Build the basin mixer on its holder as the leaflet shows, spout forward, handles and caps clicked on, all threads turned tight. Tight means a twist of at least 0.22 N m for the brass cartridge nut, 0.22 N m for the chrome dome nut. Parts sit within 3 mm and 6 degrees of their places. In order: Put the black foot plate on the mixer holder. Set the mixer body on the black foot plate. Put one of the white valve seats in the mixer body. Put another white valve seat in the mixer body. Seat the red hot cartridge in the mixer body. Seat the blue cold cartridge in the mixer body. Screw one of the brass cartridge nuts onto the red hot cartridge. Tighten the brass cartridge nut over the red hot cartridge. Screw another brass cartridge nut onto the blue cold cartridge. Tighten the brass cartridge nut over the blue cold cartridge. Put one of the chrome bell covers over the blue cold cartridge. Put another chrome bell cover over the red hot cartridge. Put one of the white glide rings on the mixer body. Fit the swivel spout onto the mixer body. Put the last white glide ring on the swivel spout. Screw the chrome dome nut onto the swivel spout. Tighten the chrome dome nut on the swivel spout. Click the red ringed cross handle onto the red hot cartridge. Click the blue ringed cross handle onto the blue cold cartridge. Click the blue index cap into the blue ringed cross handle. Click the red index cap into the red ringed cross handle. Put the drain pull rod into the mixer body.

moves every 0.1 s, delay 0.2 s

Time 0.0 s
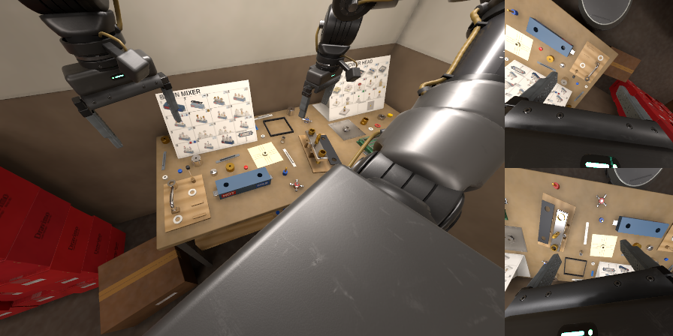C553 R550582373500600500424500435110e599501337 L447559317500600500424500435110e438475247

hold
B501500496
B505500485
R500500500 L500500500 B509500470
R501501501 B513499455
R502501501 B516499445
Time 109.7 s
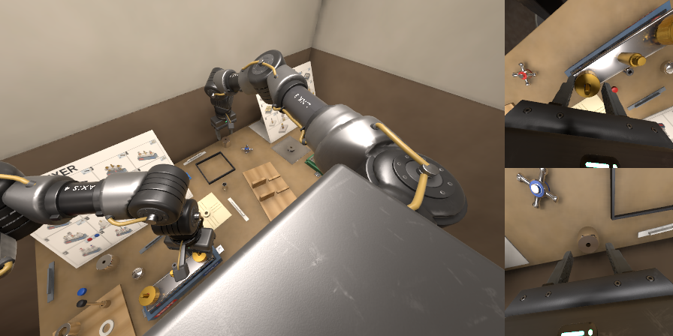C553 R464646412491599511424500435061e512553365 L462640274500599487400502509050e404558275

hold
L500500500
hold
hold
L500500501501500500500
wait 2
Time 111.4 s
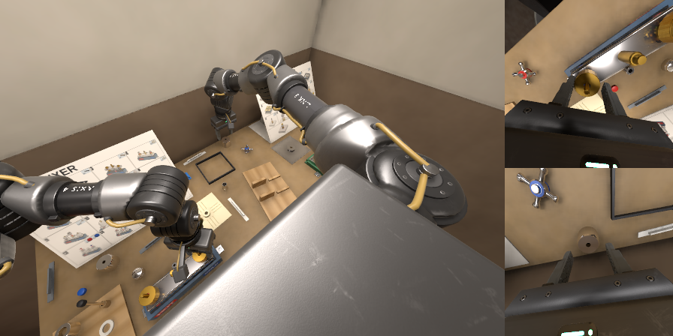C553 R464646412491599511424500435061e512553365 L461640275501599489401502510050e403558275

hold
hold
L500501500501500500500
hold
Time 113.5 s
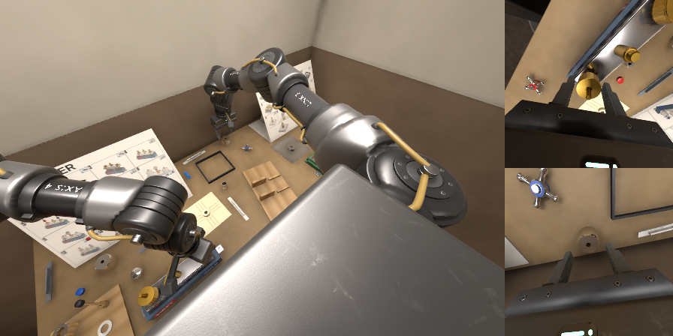C553 R464644412491599511424500435061e512552365 L462637273500600499406500534050e406546276

hold
L500500499499499500500e501498500
L500501499499498500483e503493501
hold
L500500500
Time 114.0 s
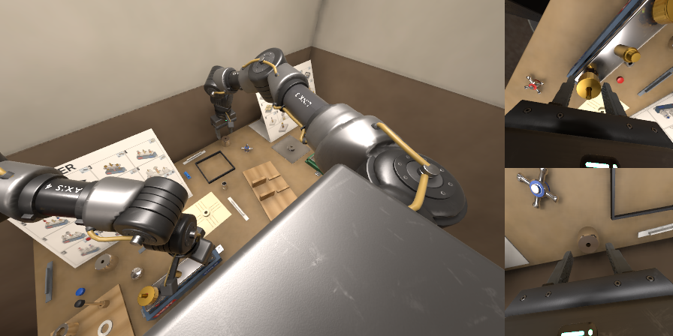C553 R464644412491599511424500435061e512552365 L462637273500600500406500534050e407546276

hold
hold
hold
L500500499500504500490
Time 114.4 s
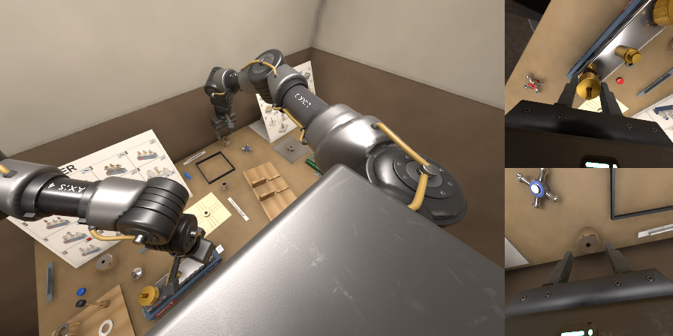C553 R464645412491599510424500435061e512553365 L462638273500600499405500532040e407545277

L500501499500525500500
L500501499500548500500
L500501499500561500500
L500501499500563500500
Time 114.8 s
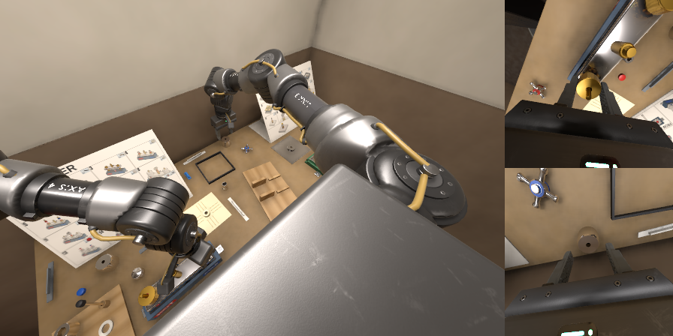C553 R464645412491599510424500435061e512553365 L462638273500600500415500552040e407545277

L500501499500564500500
L500501499500565500500e500498500
L500501499500564500500
L500501499500564500500e500498500
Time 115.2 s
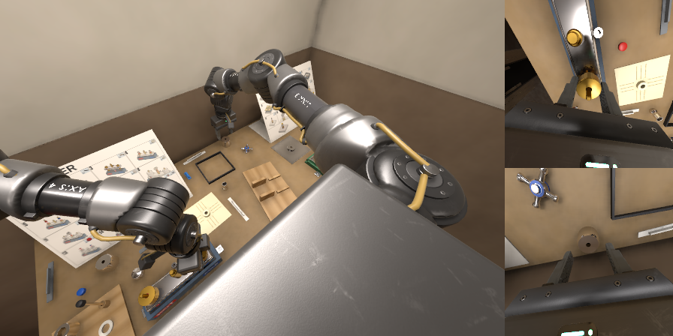C553 R464645412491599511424500435061e512553365 L462638273500600500486500599040e407545277

L500501500500565500500
L500501499500565500500e501496501
L500501499500564500500
L500501499499563500500
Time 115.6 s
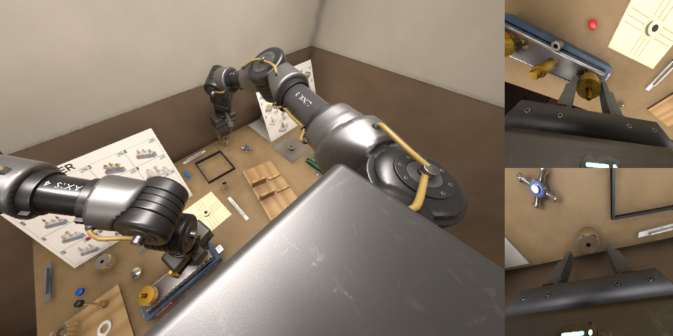C553 R464644412491599511424500435061e513552365 L462637273500600500568500573040e408543277

L500501499499564500500
L500501499500565500500
L500501499499564500500e501497500
L500501499499564500500
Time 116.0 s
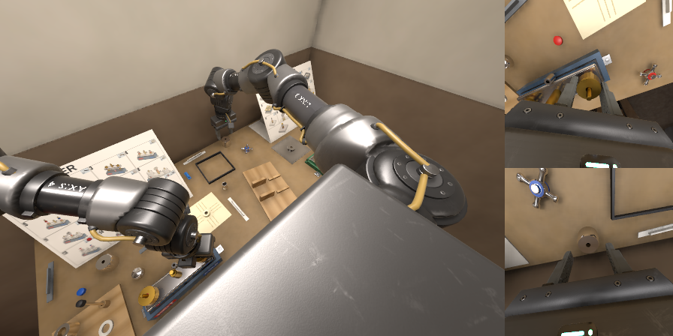C553 R464645412491599510424500435061e512553365 L462639273500600500600500493040e408543277

L500501499500564500500
L500501499500564500500
L499501499500564500500e502497500
L499501500500564500500
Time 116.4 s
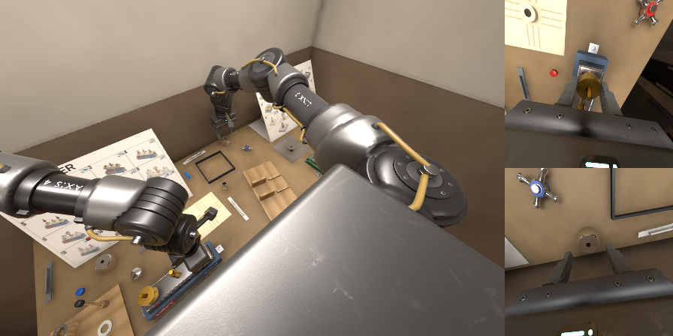C553 R464644412491599511424500435061e512552365 L462638273500600500558500418040e408541277

L499501500500564500500
L499501500500564500500
L499501500500564500500
L499501500500564500500e502497500
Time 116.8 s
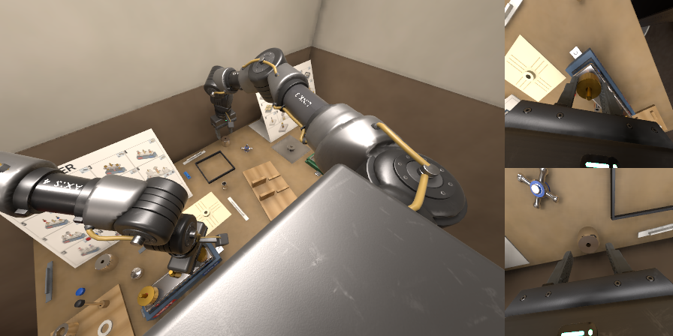C553 R464644412491599511424500435061e512552365 L462638273500600500472500404040e408540277

L499501500500564500500
L500501500500560500500
L500501500500539500500
hold
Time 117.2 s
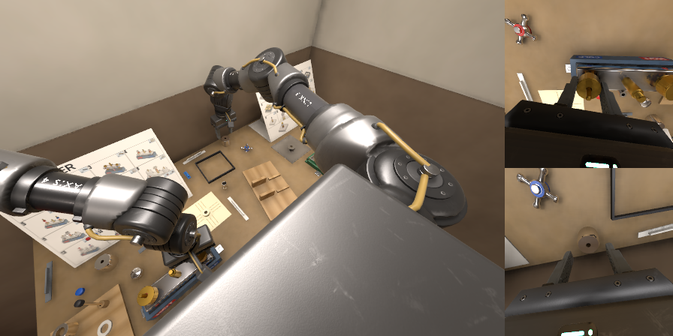C553 R464644412491599511424500435061e512552365 L462638273500600500408500461040e409539277

L500501500500503500500
hold
hold
L500501500500500500510
L500501500500500500507
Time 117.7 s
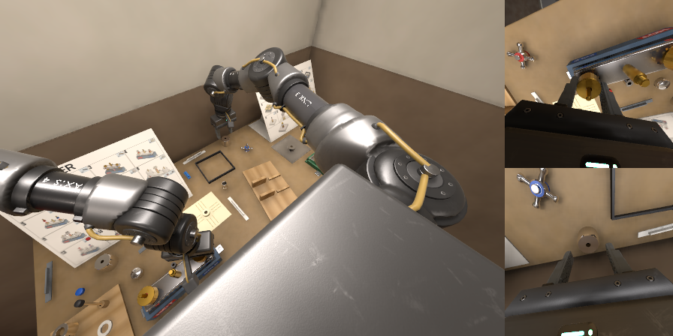C553 R464644412491599511424500435061e512552365 L462638273500600500401500484040e409539277

hold
L500501500500499500500
L500500500500486500500
L500499500500463500500
L500499500500444500500
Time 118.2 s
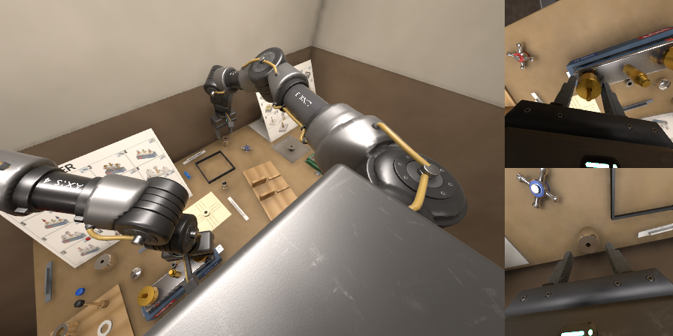C553 R464644412491599510424500435061e513552365 L462638273500600500401500484047e409539277

L500499500500437500500e500499500
L500499500500436500500
L500500500500436500500
L500500499500436500500
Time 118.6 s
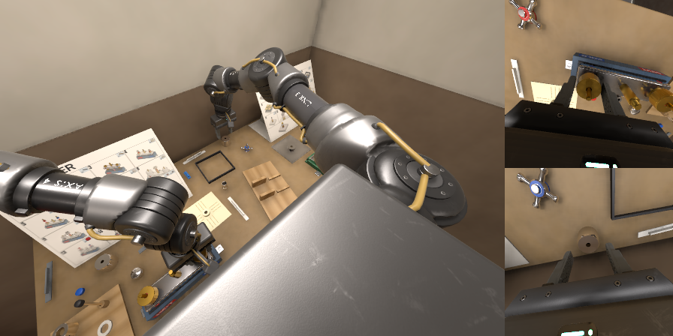C553 R464644412491599511424500435061e513552365 L462638273500600499431500427047e409540277

L499500500500436501500
L499500500500436501500e500501500
L500500500500437500500
L501500499500436500500
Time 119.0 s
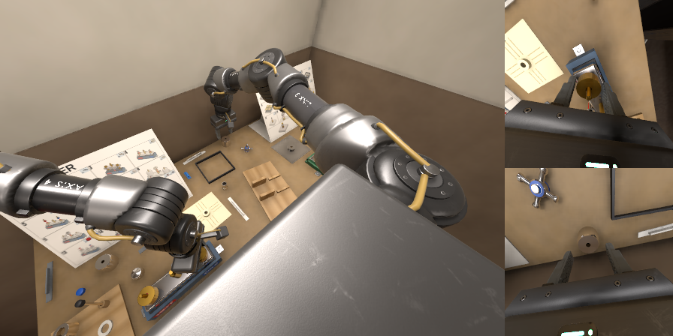C553 R464645412491599511424500435061e512552365 L462638273500600500514500401047e408541277

L500499500500436500500e500500500
L500500500500436500500
L500500500500437500500
L500501499500436501500
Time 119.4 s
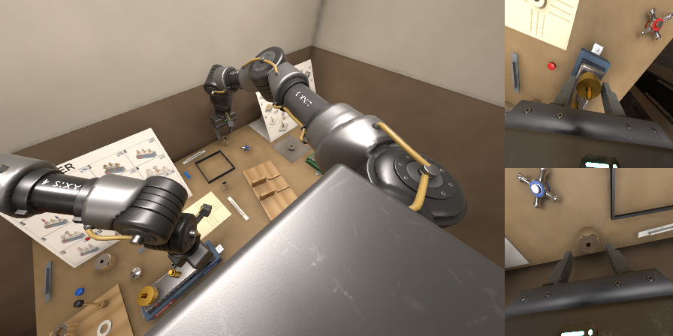C553 R464644412491599511424500435061e513552365 L462637273500600499586499448047e408541277

L500500500500436501500
L500500500500436500500e502499500
L500500500500436500500
L500500499500436500500
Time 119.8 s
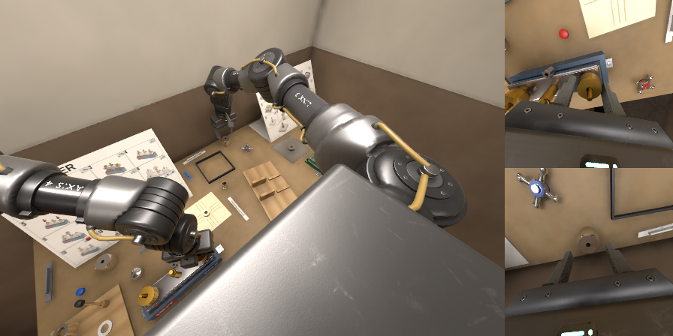C553 R464644412491599511424500435061e513552365 L462638273500600499594500534047e408543277

L500500499500437500500
L500499500500443500500
L500499500500454500500
L500500500500471501486
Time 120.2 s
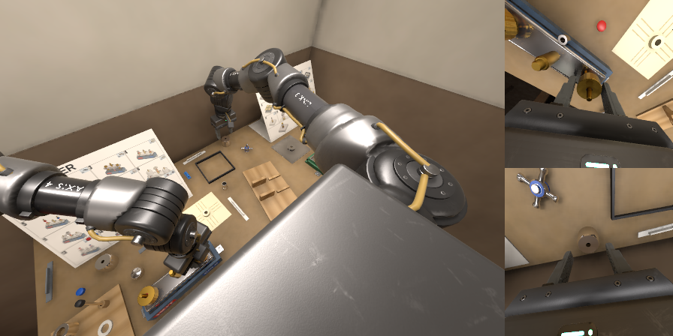C553 R464644412491599511424500435061e512552365 L462638273500600500533500594047e407544277

L500500500500486501500
L500500500500496500500
hold
hold
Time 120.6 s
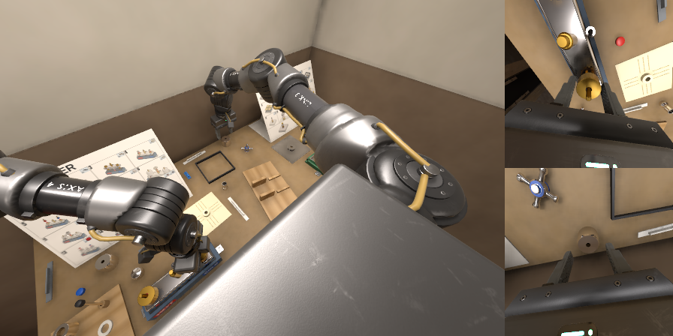C553 R464644412491599511424500435061e512552365 L462638273500600500488500599044e408544277

hold
L500500500500513500490
L500501500500534500500
L500501500500552500500e500498500
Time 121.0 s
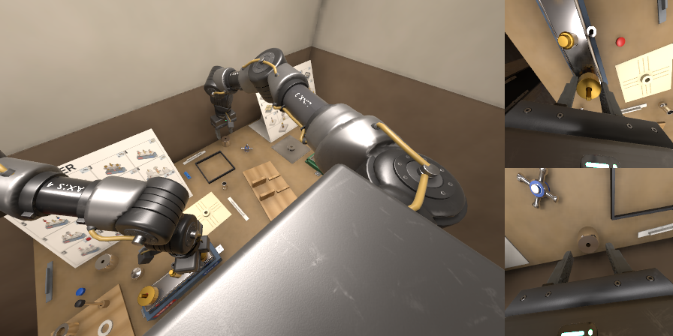C553 R464644412491599511424500435061e512552365 L462638273500600500489500599040e407544277

L500501500500558500500
L500501499500560500500
L500501499500559500500e501496501
L500501499500559500500
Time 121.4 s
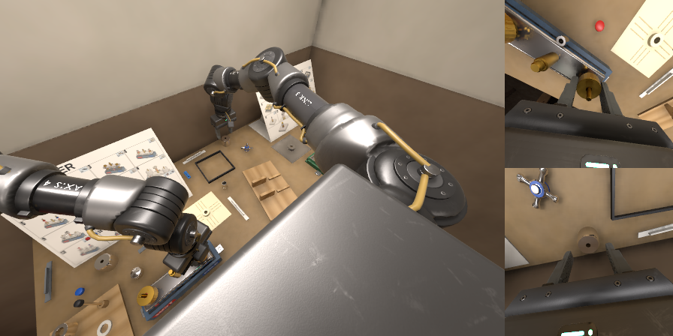C553 R464644412491599511424500435061e513552365 L462637273500600500555500584040e408543277

L500501499500559500500
R500501499 L500501499499559500500
L500501499499559500500
L500501499500560500500
